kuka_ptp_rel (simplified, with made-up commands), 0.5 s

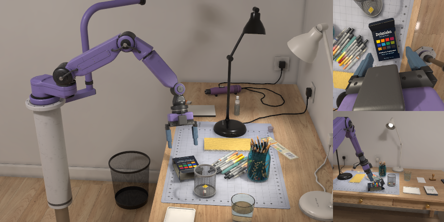R joints -20 -26 57 83 -36 38 101, 512 332 863, 34 -17 -93, -45 -89 0, 94. Camera 1692 -671 1718, -72 56 -42, 62 78 -2

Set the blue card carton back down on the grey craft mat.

PTP_REL {A1 1.28, A2 -2.36, A3 -9.61, A4 9.45, A5 0.25, A6 0.53, A7 0.75}
